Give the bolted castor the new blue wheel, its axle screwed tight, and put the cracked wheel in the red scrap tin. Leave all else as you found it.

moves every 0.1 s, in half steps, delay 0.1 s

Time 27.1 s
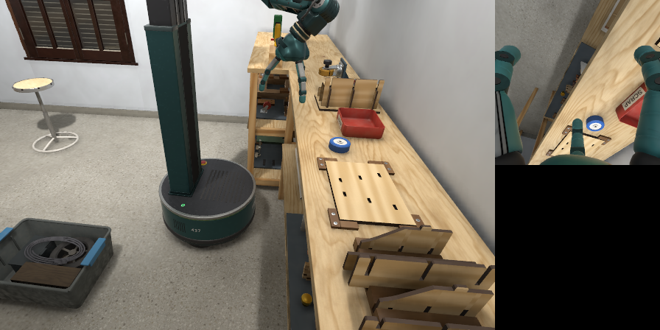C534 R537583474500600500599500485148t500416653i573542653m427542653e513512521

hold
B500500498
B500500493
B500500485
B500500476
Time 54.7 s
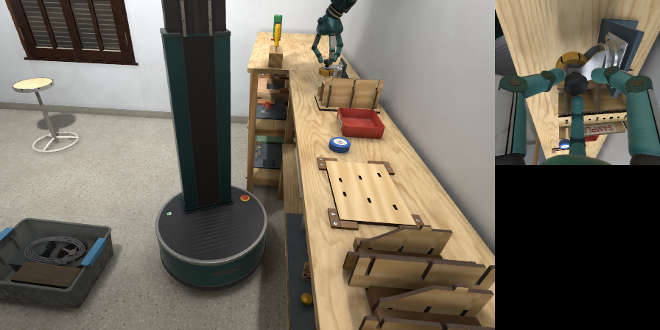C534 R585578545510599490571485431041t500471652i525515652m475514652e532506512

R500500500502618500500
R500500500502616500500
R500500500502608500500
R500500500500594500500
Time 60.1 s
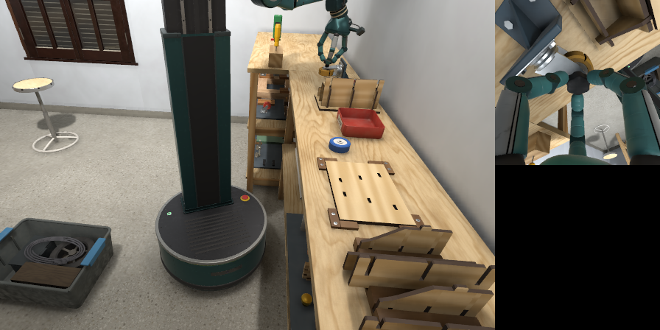C534 R585577545487599497404486476032t500476651i521512652m480512652e518519510

R497500496500552500500t500496501i505503500
R497500496500580502500i502501500
R498502498500602502500
R500502498498614500500t500499500
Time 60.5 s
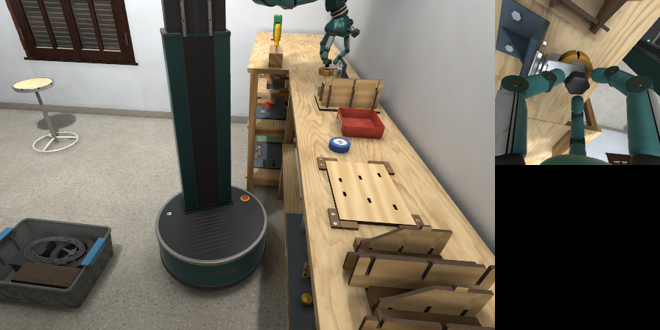C534 R585577544486599503403486518040t500472652i525514652m476514652e518518512

R500500500498618500500
R500498500500618500500
R498498498500618500500
R498500498498618500500
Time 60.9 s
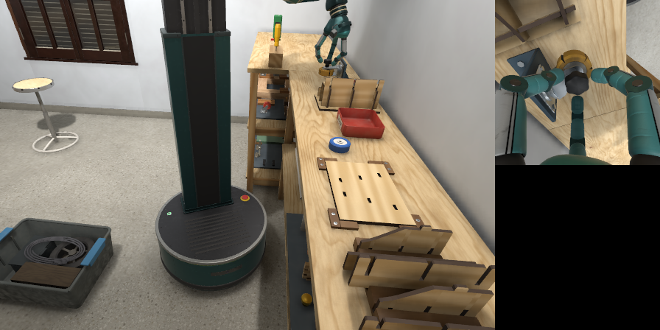C534 R585577544495599514459485590041t500472652i525514652m475514652e524511518

R498500500498618502500
R500498500500618502500
R500498500500618500500
R498500500500618500500
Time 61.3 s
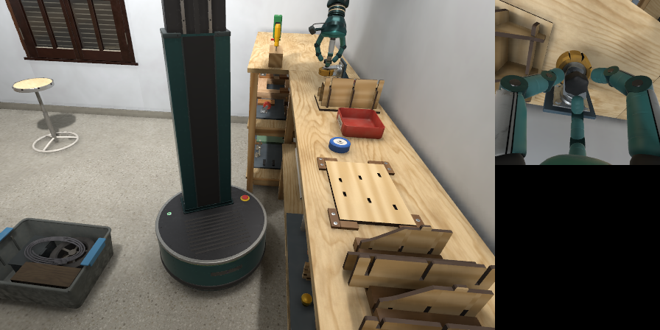C534 R585578544505599514531486594041t500472652i525514652m475514652e531503521

R498498500500616500500
R500498498500618502500
R500498500500618502500
R500500500502618500500
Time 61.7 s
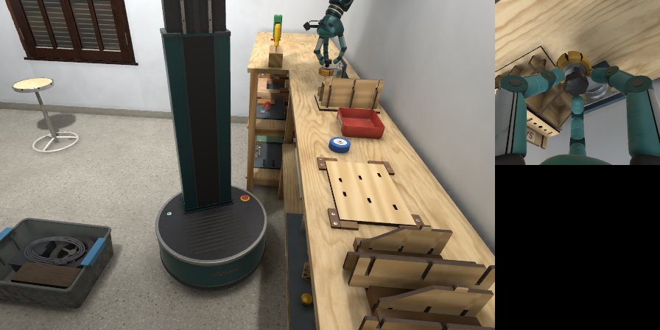C534 R584577544513599505591486539041t500472652i525514652m475514652e538494520

R500500502502616500500
R500500500502618500500
R502500500502618500500
R500502500500618500500
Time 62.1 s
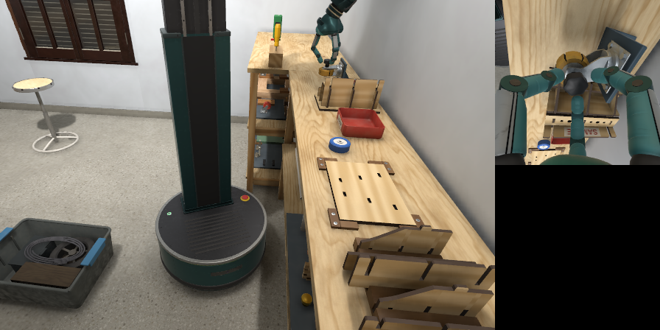C534 R585577545512599492584486448041t500472652i525514652m475514652e533504513

R500500500500618500500
R500500500502618500500
R500500500502616500500
R500500500502608500500
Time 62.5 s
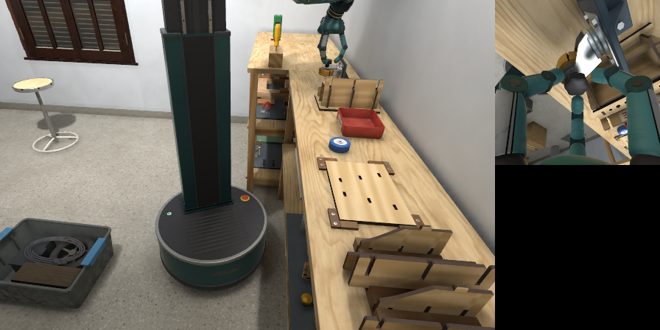C534 R585577544504599486526486405041t500472652i525514652m475514652e528511510

R500500500500594500500
R500500500500558500500
R500500500500522498500
R500500500
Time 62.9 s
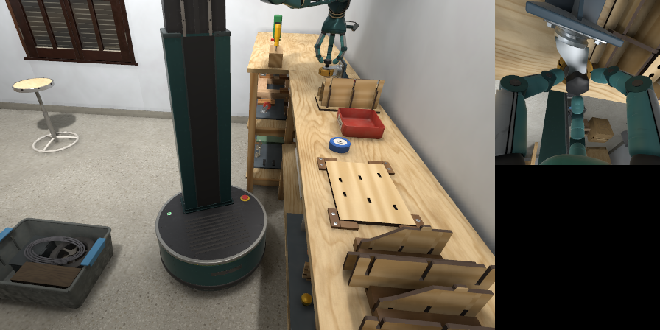C534 R585577545496599487472486405041t500472652i525514652m475514652e522516508

hold
Rt500502500i498499500m501499500
R500502498500502500500t500504500i497498500m503498500
R500502500500506500500t500504500i497498500
Rt500504500i497498500m503498500
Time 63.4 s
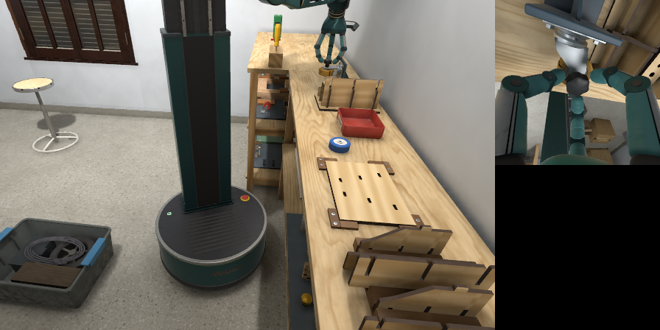C534 R585578544496599487471486405036t500474652i523513652m477513652e522517508

R498500500t500504500i497498500m503498500
R498500498500496500500t500504500i497498500
R498500500500490500500t500504500i497498500m503498500
R500500500500472500500t500499500i496498500
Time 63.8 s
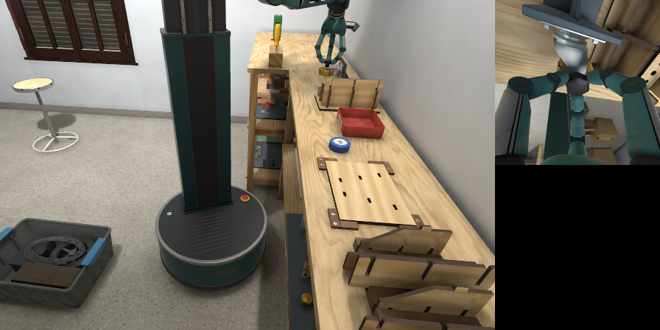C534 R585578545496599487471486405028t500478652i520511652m480512652e521517508

R500500498500450502500t500501500i499500500m501500500
R498500498500420502500t500515493i482490490m517490491
R498500500500396500500t500529484i468481476m532481477
R498500500500384500500t500537475i460477463m540477464
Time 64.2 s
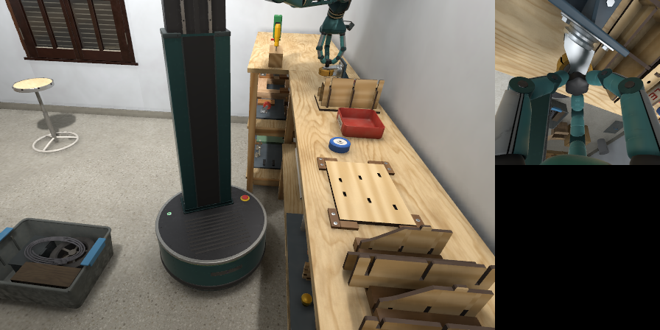C534 R584578544502599486514486402024t500479652i517510652m482510651e526513509

R498498498500382500500
R500498498500382500500i461477465
R500496498498382500500
R502496498498384500500
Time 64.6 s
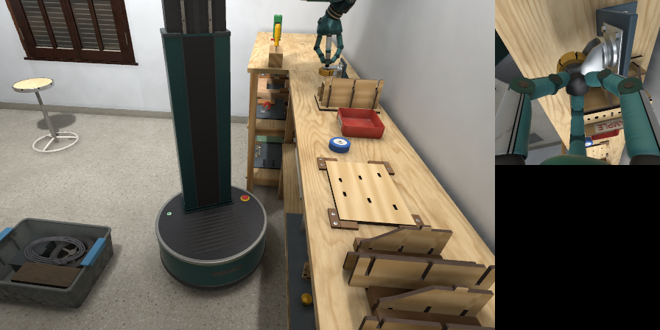C534 R584578544512599493583486446023t500481651i517510651m483510651e534504513

R502496498500384500500
R502496498500382500500
R502496498500382498500
R502496500500382498500
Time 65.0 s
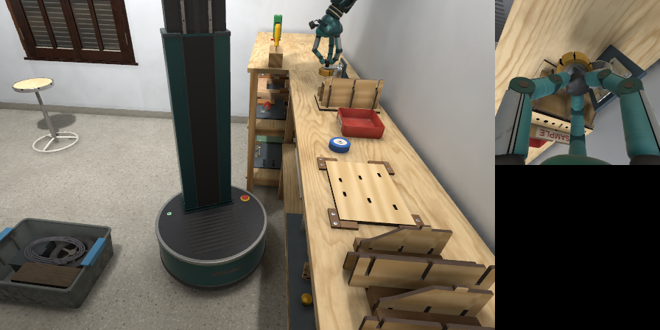C534 R584578544513599503598486516023t500481651i517510651m483510651e538496518

R504496499500382498500
R504496499500382498500
R504496501500382498500
R504496501500382498500
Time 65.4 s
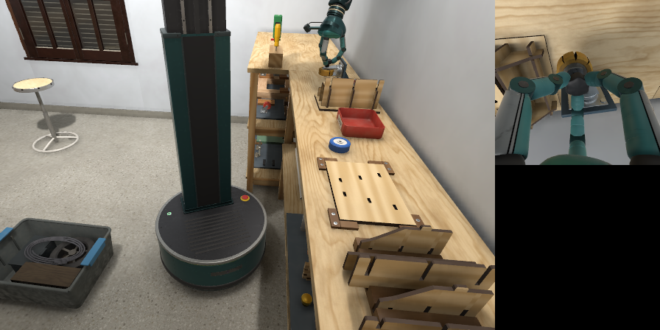C534 R584578544505599513543486589023t500481651i517510651m483510651e533501521

R504496501500382498500
R502496502500382498500
R502496502502382498500
R503496504502382498500
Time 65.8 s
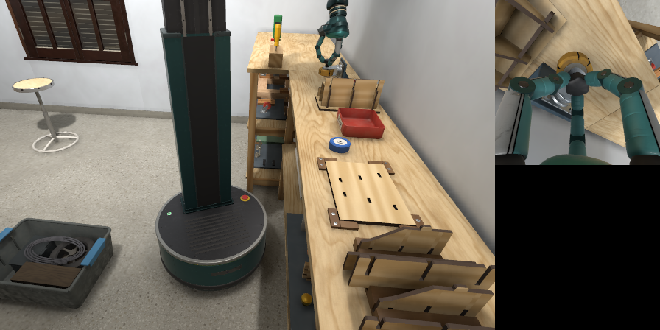C534 R585578544494599512461486591023t500481651i517510651m483510651e524511518

R503496504502382498500
R501496504502382500500
R501496504502384500500
R501496504500388500500
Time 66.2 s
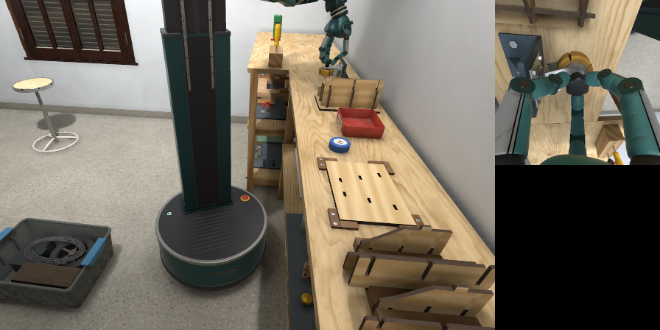C534 R585578544486599504406486530023t500481651i517510651m483510651e519517513

R500496502500396498500
R500496502502434500500
R500496502502474500500
hold
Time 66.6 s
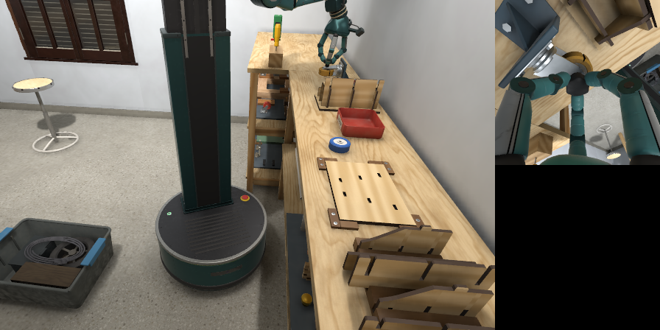C534 R585578544487599496405486472023t500481651i517510651m483510651e517519510

hold
Rt500527484i469481476m531481476
Rt500510496i488493494m512493494
R500496500500504502500t500499500i500500501m500500501
Rt500499500i501500500m499500500
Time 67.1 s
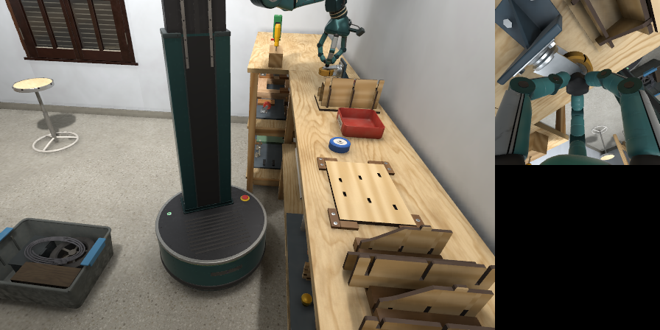C534 R585578544487599496405487471024t500480652i517510651m482510651e517519510

R500498500500506500500t500499499i501500499m499501499
R500500500498512500500t500498499i501500499m499501499
R498502498498530500500t500495500i503502499m496502499
R498500498500550502500t500494501i504503500m495503501
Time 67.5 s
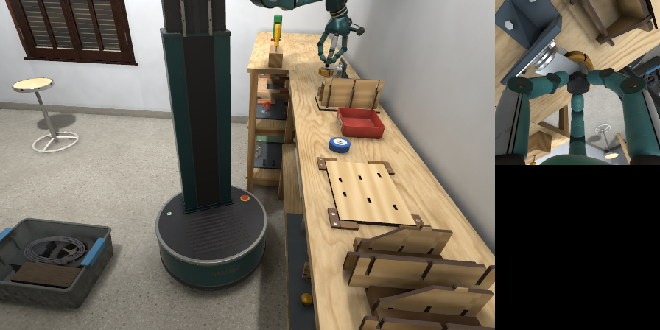C534 R585577545487599497403487478030t500477651i521512652m480512651e518519511

R495502497500580502500i504502500m496502501
R497502496500604502500
R500500498498616500500i501501501
R500498500498618500500t500499500
